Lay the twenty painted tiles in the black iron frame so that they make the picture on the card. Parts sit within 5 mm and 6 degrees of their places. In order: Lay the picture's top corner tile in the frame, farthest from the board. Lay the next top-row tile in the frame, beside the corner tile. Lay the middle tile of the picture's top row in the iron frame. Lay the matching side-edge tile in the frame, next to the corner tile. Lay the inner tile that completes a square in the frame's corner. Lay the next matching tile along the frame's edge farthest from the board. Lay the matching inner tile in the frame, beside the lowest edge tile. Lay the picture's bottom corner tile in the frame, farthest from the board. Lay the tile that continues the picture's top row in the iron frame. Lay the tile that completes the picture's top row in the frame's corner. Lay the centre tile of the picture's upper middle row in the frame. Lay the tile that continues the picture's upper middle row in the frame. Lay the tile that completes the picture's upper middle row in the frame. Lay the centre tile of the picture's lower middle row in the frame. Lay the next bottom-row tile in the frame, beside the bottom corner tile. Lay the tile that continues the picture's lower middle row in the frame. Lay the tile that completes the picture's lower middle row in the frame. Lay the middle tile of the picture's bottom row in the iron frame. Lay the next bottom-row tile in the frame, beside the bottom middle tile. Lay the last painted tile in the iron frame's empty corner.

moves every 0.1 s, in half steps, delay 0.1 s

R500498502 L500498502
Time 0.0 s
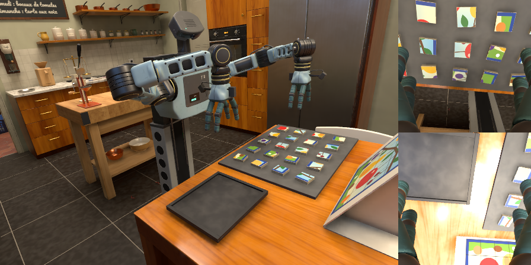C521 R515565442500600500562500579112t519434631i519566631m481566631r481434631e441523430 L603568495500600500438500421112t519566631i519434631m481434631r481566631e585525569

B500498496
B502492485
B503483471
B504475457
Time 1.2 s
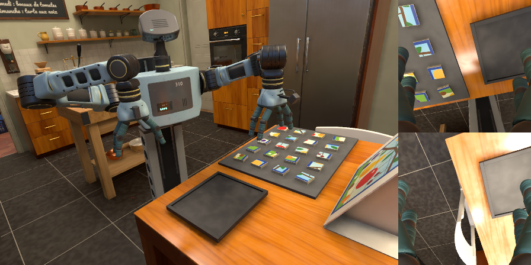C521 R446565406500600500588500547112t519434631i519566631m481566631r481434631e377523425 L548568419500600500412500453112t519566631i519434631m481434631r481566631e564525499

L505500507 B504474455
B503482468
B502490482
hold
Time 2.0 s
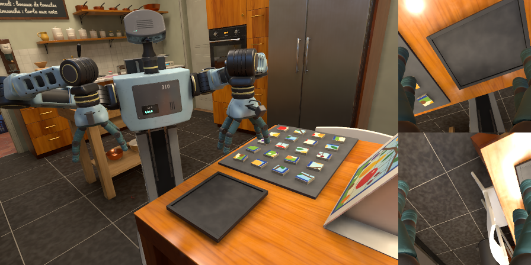C521 R424565402500600500593500536112t519434631i519566631m481566631r481434631e353523430 L526568403500600500407500464112t519566631i519434631m481434631r481566631e549525475

hold
hold
hold
R496498499500502500500 L507504509t500494500i500506500m500506500r500494500
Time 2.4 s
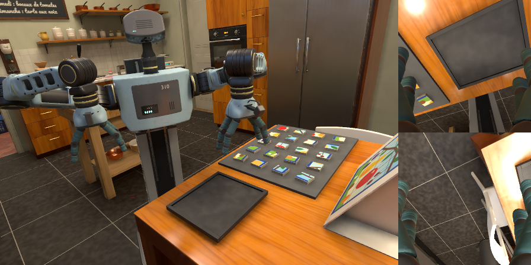C521 R423565402500600500593500536112t519434631i519566631m481566631r481434631e353523430 L526568402500600500407500464112t519566631i519434631m481434631r481566631e548525475

R487498492500506500500 L512510516t500488500i500512500m500512500r500488500
R473500479500514500500 L522522528500496500500t500488500i500512500m500512500r500488500
R460500469500520500500 L534532542500492500500t500489500i500511500m500511500r500489500
R444500455500530500500 L551548559500488500500t500489500i500511500m500511500r500489500
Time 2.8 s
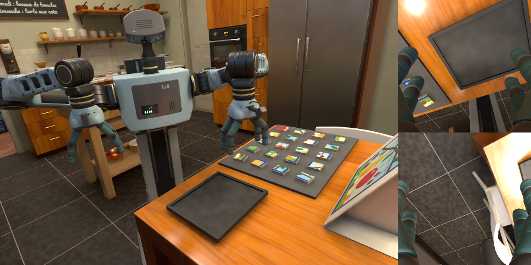C521 R421565400500600500595500532112t519434631i519566631m481566631r481434631e352524431 L528570405500600500407500463093t519554631i519445631m481445631r481555631e551526477

R430498444500536500500 L563560573500486500500t500489500i500511500m500511500r500489500
R421498437500542502500 L570568582500484500500t500489500i500511500m500511500r500489500
R417498434498542502500 L573570587500484500500t500496500i500510500m500510500r500490500
R425500439498538502500 L575570589502484500500t500496500i500504500m500504500r500496500
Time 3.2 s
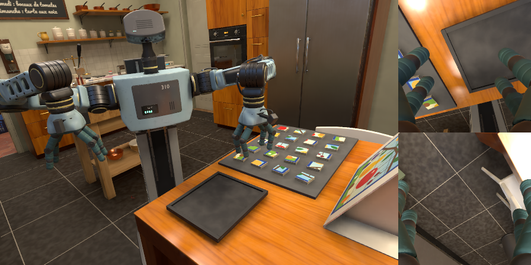C521 R410565391501600501599499513112t519434631i519566631m481566631r481434631e349526433 L538580416500600499410500456068t519541631i519457631m481457631r481543631e560530487

R435500449498532502500 L575572587502484500500t500497500i500504500m500504500r500496500
R453500462500524502500 L575572587502484500500t500496500i500504500m500504500r500496500
R468500475500518502500 L575572587502484500500t500498500i500502500m500502500r500498500
R482498487 L577572589502484500500t500497499i500505499m500505499r500495499
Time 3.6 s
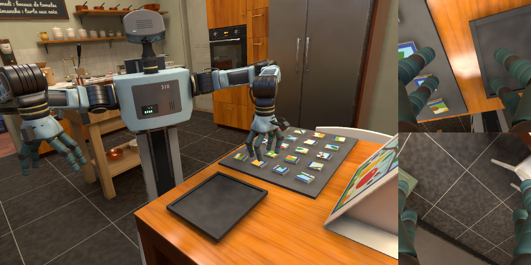C521 R400565383501600501600499496112t519434631i519566631m481566631r481434631e347528434 L549591429500600500414500449059t519538631i519462631m481462631r481538631e568535502

L575572589500484500500t500501500i500500499m500500499r500500499
L575574587500484500500t500501500i500499500m500499500r500501500
L572574584500484500500r500502500
L563566575500484500500
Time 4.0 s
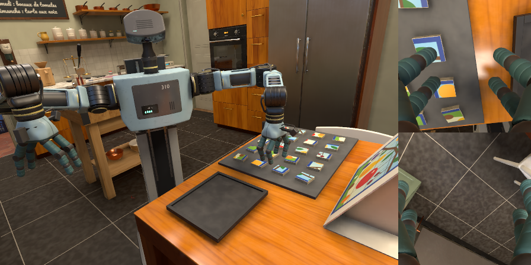C521 R399565381500600501600500493112t519434631i519566631m481566631r481434631e346529434 L561603443500600500419500441058t519538631i519463631m481463631r481537631e572541517

L553558563500484500500
L539542547500486500500
L526528530500490500500
L513516518
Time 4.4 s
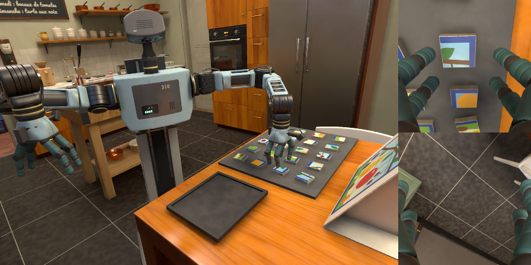C521 R399565381500600501600500493112t519434631i519566631m481566631r481434631e347529434 L570612452500600499424499435059t519538631i519462631m481462631r481538631e573544527

hold
L501502504
R500500502
hold
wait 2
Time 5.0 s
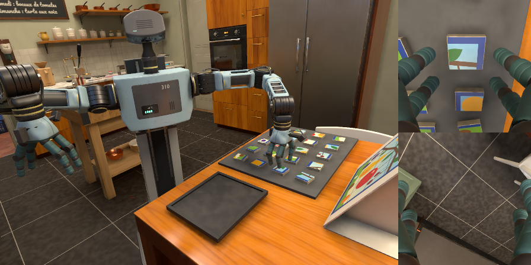C521 R399565381500600500600500493112t519434631i519566631m481566631r481434631e347529434 L571614454500600500425500433059t519538631i519462631m481462631r481538631e572544529

hold
R497498504
L498498502
hold
hold
L500498502
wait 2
L500524502
L498548502502498498500t500496500i500504500m500504500r500496500
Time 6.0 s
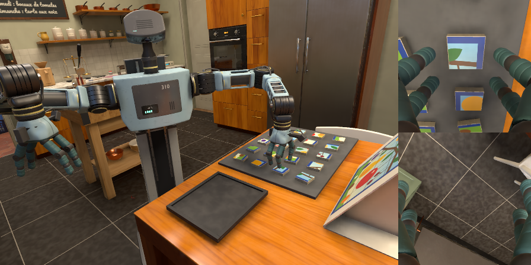C521 R399565381500600500600500493112t519434631i519566631m481566631r481434631e346529434 L571613454500600499425500433059t519538631i519462631m481462631r481538631e573544529

L498556502i500505500m500505500r500494500
L498546502t500496500r500495500
L498528502t500495500i500505500m500505500r500495500e502500488
L498514502t500499500i500501500m500501500r500499500e501496492
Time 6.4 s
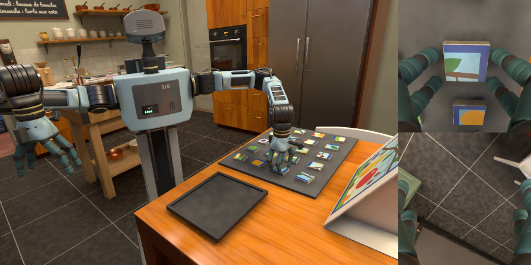C521 R399565381500600501600500493112t519434631i519566631m481566631r481434631e346529434 L571621454500600501426501433051t519534631i519466631m481466631r481533631e573546527

L500506502t500496499i500506499m500506499r500494499
L500502502t500493499i500512498m500512498r500488498
Lt500491498i500515497m500515497r500485497
Li500513497
